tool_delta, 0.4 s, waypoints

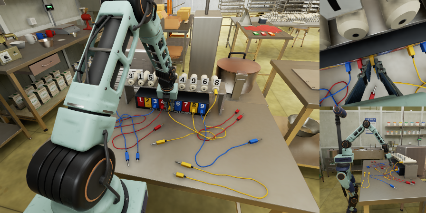R 40 556 729, 8 93 35, 98 0 -22, 14. Base. Camera 1465, -2 60 80, 100 3 0

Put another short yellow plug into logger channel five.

R501500500501500500512 B500500500
